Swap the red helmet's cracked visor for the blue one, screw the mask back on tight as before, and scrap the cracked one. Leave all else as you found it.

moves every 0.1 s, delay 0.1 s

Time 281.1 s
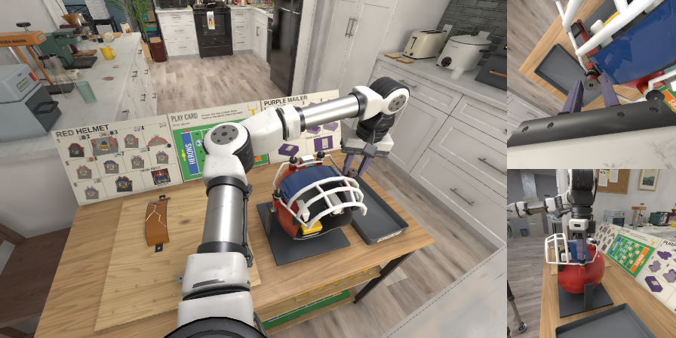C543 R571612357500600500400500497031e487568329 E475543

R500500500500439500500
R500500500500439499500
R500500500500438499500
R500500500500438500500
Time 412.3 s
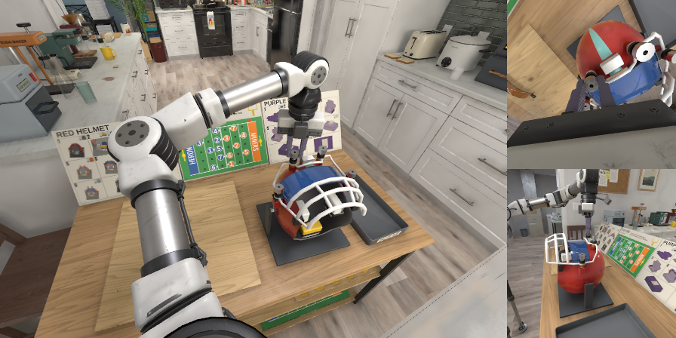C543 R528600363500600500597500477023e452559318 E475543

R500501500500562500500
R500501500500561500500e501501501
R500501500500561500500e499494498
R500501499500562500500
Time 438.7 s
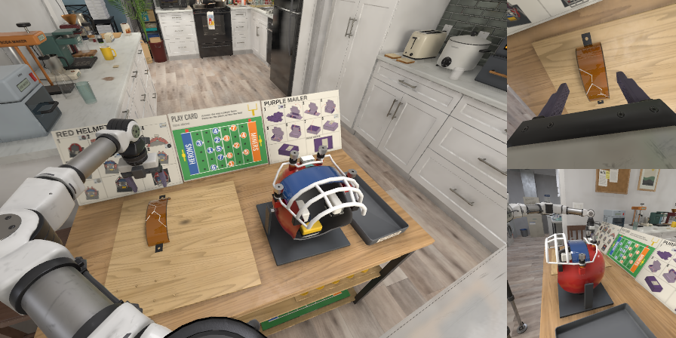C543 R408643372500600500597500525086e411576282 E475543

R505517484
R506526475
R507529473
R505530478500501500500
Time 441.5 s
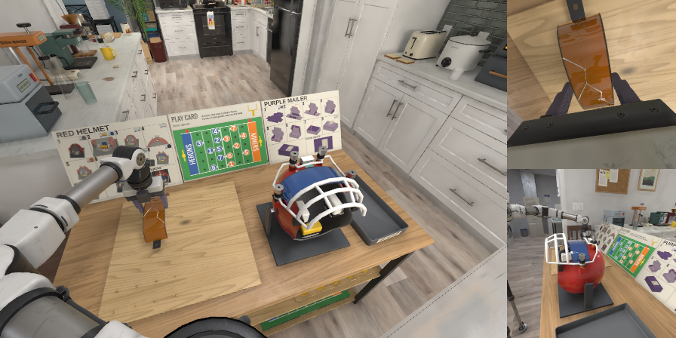C543 R412655360499600500597500524069e406581271 E475543

R501434500
R500433500
R500433500
R501433501
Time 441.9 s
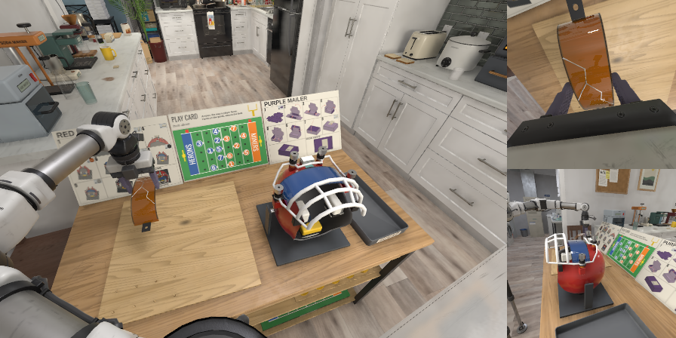C543 R412628360500600500597500524069e406567269 E475543

R502433501500499500500
R504433502500498500500
R507435503500496500500
R515442506499492500500
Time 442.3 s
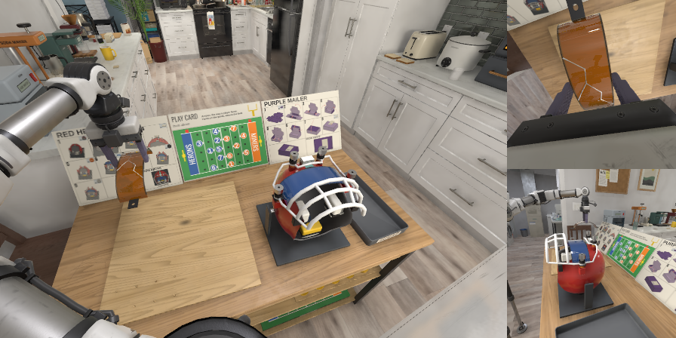C543 R412600360500600500597500526069e410554271 E475543

R522451509499488500500
R523466510500488500500
R519481508500490500500
R511493504500494500500
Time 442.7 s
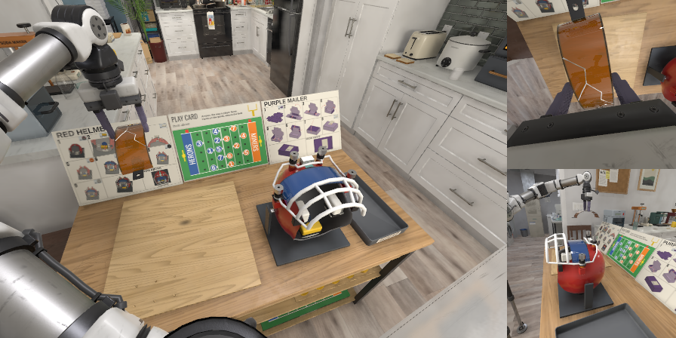C543 R420579363500600500592500539069e417543276 E475543

R504498502
hold
hold
E503500
E519503
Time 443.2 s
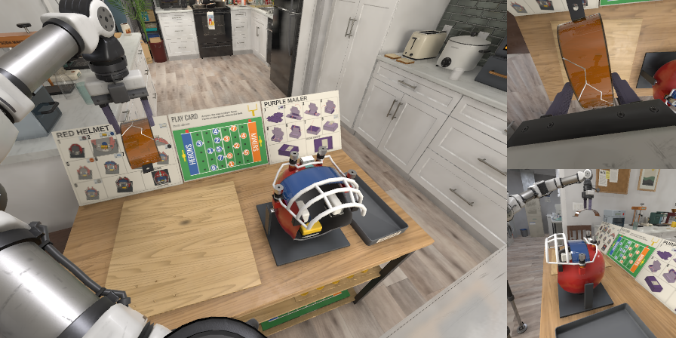C543 R423578364500600500590500544069e418542277 E475543

E548508
E579514
E597517
E594517
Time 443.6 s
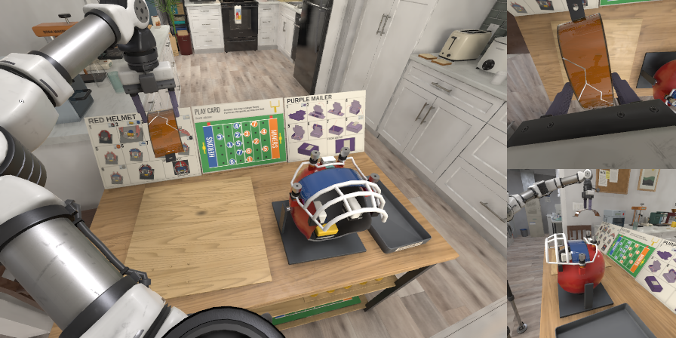C544 R444577374500600500595500530069e427541289 E483544

E568512
hold
hold
hold
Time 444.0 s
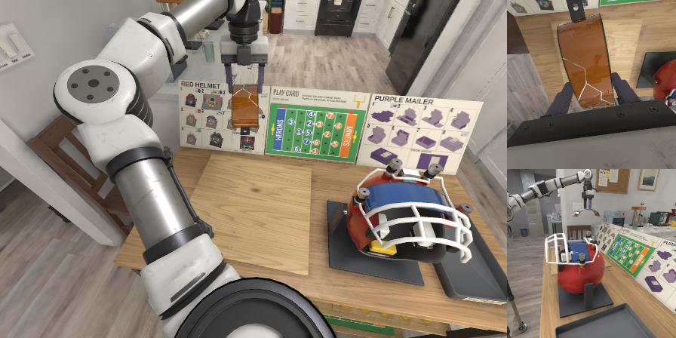C548 R496576384500600500600500497069e452540309 E502548

hold
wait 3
B500499500
B499497500
B497494499
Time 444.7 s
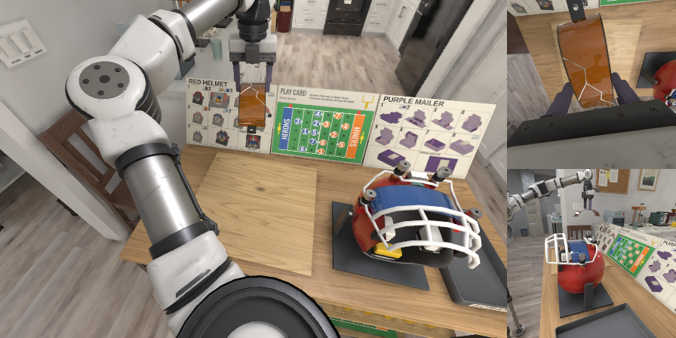C548 R498575384500600500600500496069e453540310 E503548

B496490498
B495487498
B494484498
B493481498
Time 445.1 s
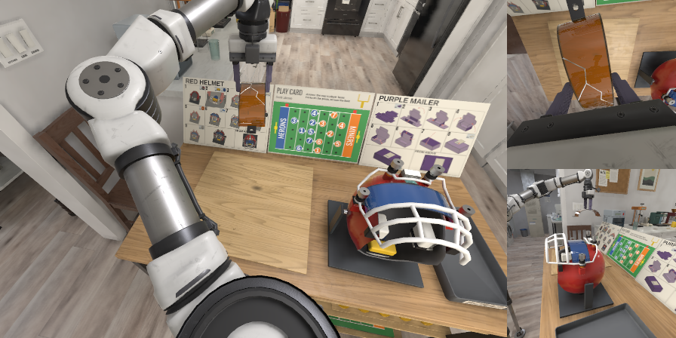C548 R498575384500600500600500496069e453540310 E503548

B492478497
B491475497
B490473496
B489470496
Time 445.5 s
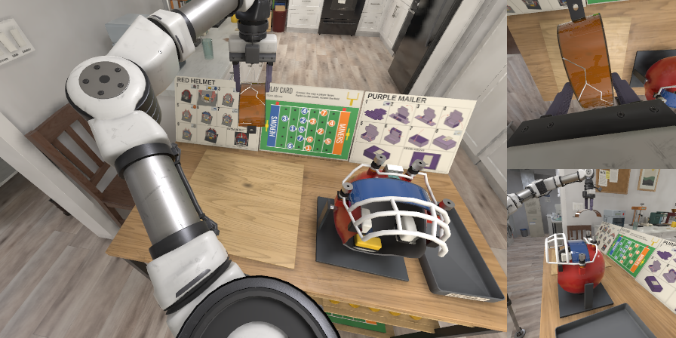C548 R498575384500600500600500496069e453540310 E503548

B488468496
B487466496
B486464495
B485461495
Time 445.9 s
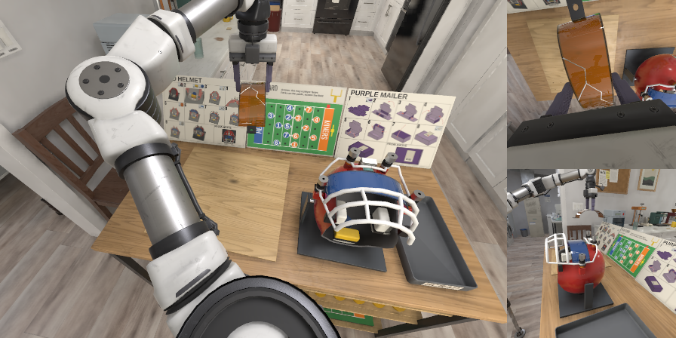C548 R498575384500600500600500496069e453540310 E503548

B485459495
B484458495
B484457494
B483456494
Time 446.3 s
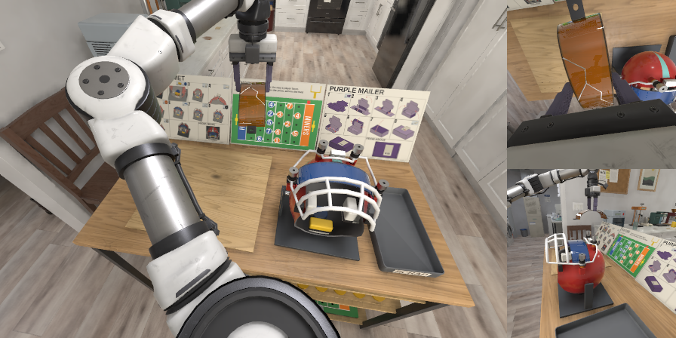C548 R498575384500600500600500496069e453540310 E503548

B483455494
B482454494
B482453494
B482452494
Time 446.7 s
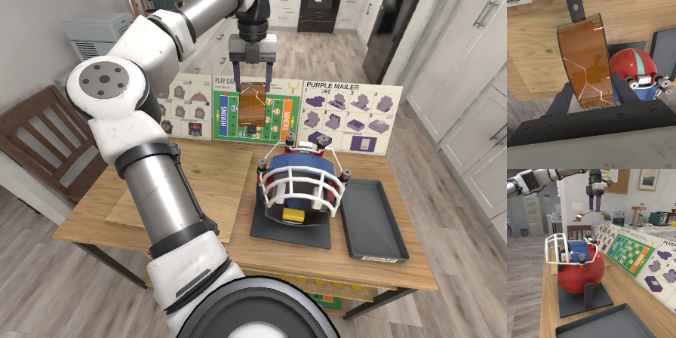C548 R498575384500600500600500496069e453540310 E503548

B482452494
B482452494
B482453494
B483453494
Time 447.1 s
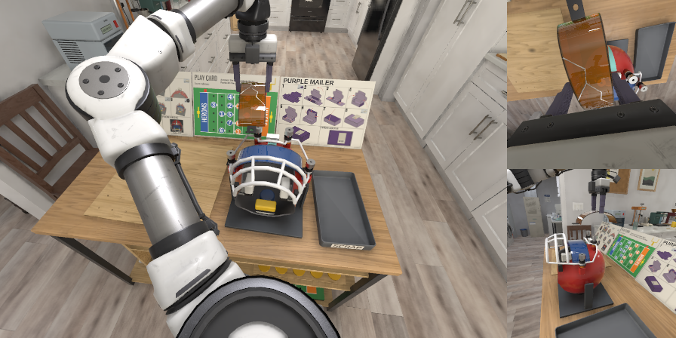C548 R498576384500600500600500496069e453540310 E503548

B483454494
B483455494
B483456494
B483457494
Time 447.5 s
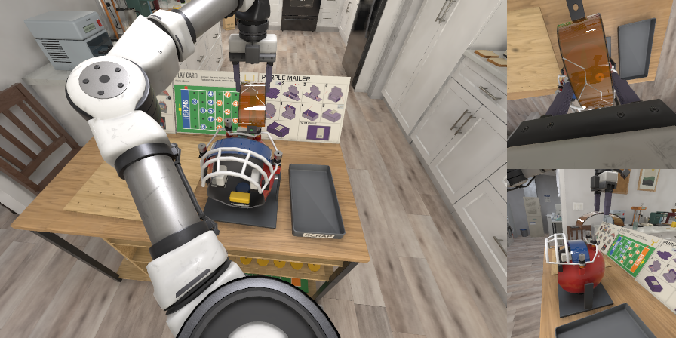C548 R498576384500600500600500496069e453540310 E503548

B484458494
B485460495
B486462495
B486464495
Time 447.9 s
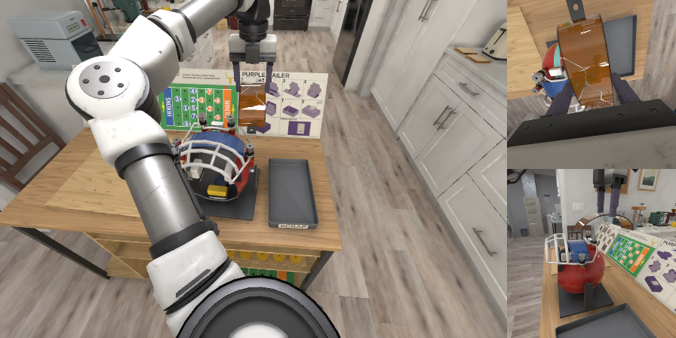C548 R498575384500600500600500496069e453540310 E503548

B487466496
B488468496
B489471496
B490473496
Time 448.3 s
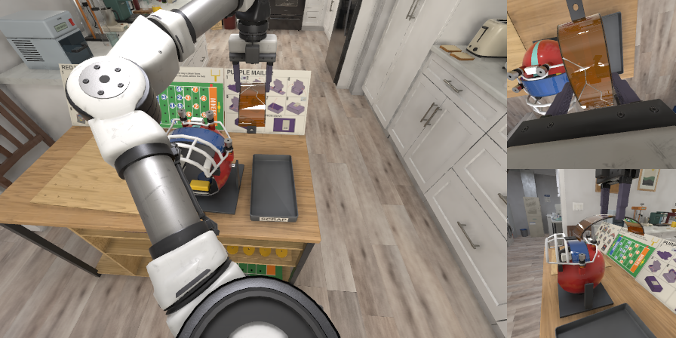C548 R498575384500600500600500496069e455540309 E503548

B491476497
B492479498
B493482498
B495485498
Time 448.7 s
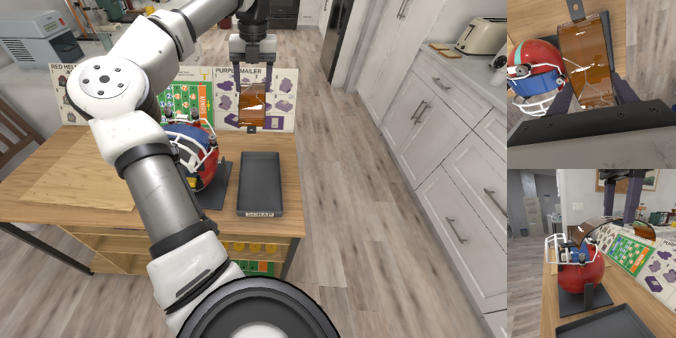C548 R498575384500600500600500496069e453540310 E503548

B496488498
B497491499
B498494499
hold
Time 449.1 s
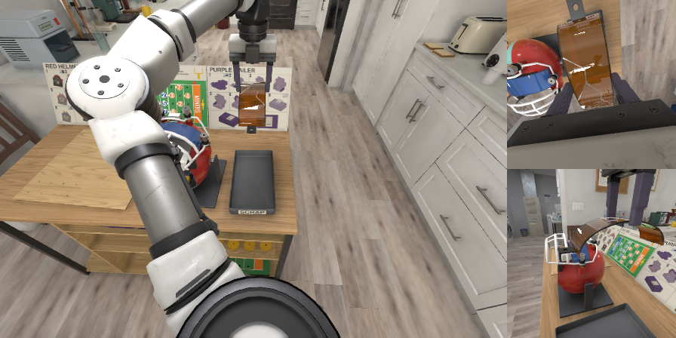C548 R498576384500600500600500496069e453540310 E503548

hold
hold
R500508500
R501519499
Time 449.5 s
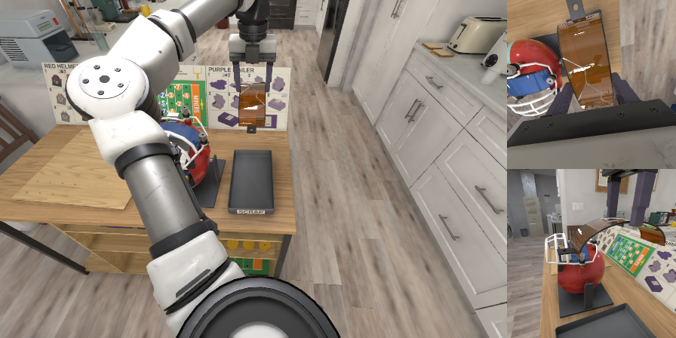C548 R498576384500600500600500496069e453540310 E503548

R501536499
R501548500
R502557499
R502559499
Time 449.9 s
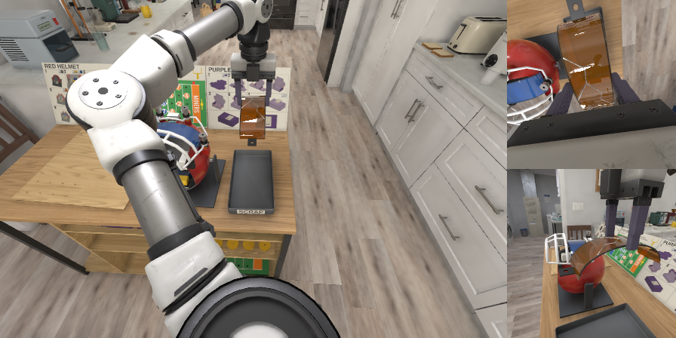C548 R499589384500600500600500496069e450545310 E503548

R502560499
R502561499
R502561499
R502560499
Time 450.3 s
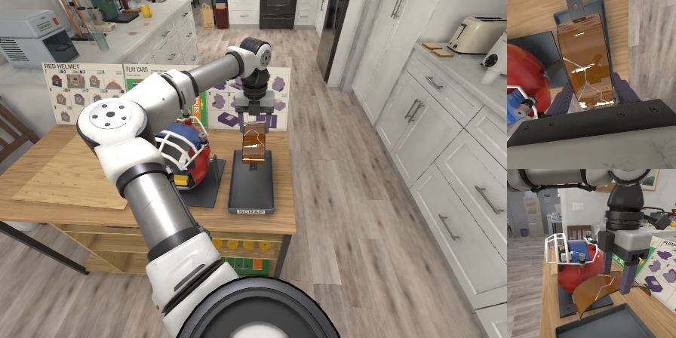C548 R500614383500600499600500496069e446557312 E503548

R502555499
R501550499
R500546499
R500544499
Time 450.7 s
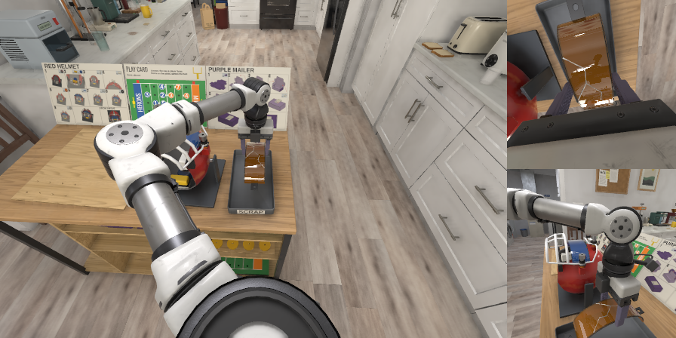C548 R501637383500600499600500496069e445568313 E503548

R500542500
R500539500
R500531500
R500522500
